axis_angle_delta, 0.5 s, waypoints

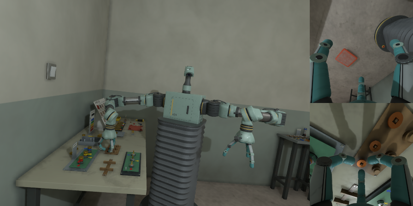R 434 -364 13, 0 -1 -100, -52 85 0, 34, tips 0 -25 132, 22 12 133, -22 13 133. L 302 422 151, 0 0 -100, 7 -100 0, 142, tips 0 82 147, 71 -41 147, -71 -41 147. Base. Camera 1314 357 488, -90 -43 -11, -44 89 11

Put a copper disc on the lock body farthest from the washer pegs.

right position: 0.0 0.0 -0.1; rotation: -0.01 -1.00 -0.08 0.1; gripper: 2.2; thumb: 0.0 0.5 0.1; index: -0.5 -0.2 0.0; middle: 0.5 -0.3 0.0
left position: 0.0 0.0 0.0
base: 0.0 0.0 0.0
